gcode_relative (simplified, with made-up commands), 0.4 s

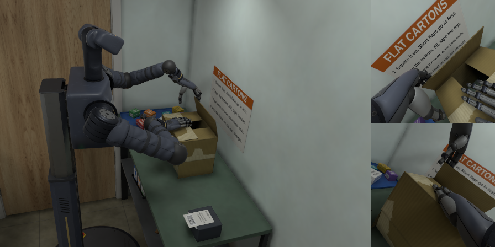R 448 189 172, 38 23 -89, 79 42 45, 30, tips 57 104 74, 27 144 97, 5 154 102, -18 144 97, -39 123 86. L 535 288 317, 7 0 -100, -100 6 -7, 83, tips 15 1 125, 21 -99 125, 4 -96 125, -12 -96 121, -27 -94 107. Base. Camera 71 -1348 1153, 23 83 -50, 97 -22 8

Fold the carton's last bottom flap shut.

T1 G91 G1 X-0.4 Y0.1 Z-0.2 A0.0 B0.0 C0.0 S27.8
T1 M100 (thumb) -2.0 0.2 0.1
T1 M100 (index) 1.0 -0.6 1.3
T2 G91 G1 X-22.3 Y-3.4 Z-31.9 A-0.1 B-3.9 C-0.1 S78.3
T2 M100 (index) -0.3 3.4 0.2
